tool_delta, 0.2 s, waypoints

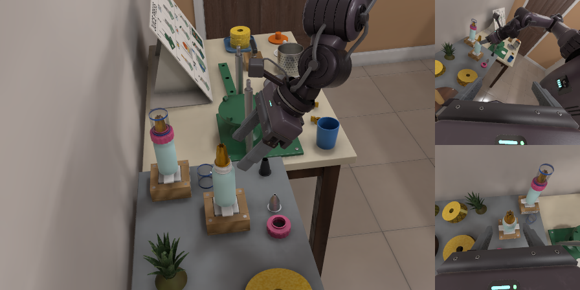R 15 503 576, -63 77 -1, -7 -5 100, 66. L 247 316 242, -9 50 86, 86 -39 32, 110. Camera 1497, -4 65 76, 100 6 0

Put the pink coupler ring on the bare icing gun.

R480495511505488489502 L500499500
